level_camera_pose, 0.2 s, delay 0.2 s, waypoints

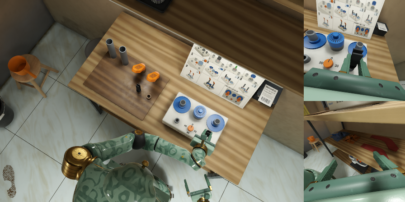R 254 1564 16, -20 37 90, 97 -5 24, 110. L 288 1319 242, 42 57 71, 86 0 -50, 21. Base. Camera 2266, 0 95 30, 100 0 0
R564891254480537590597495524110 L572830310542557571586500450021 B500500500

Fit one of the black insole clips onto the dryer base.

L572832310542557571586500450000 B500500499
